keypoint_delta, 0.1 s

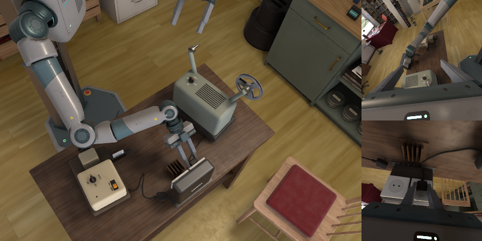R 140 1303 528, 43 73 -53, 78 -1 62, 35. L 92 961 972, -33 60 -73, -72 34 60, 128. Camera 1429, 6 87 49, 100 -7 0

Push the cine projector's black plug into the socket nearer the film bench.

R512503484533493518478493474 L501501500500499500500500500
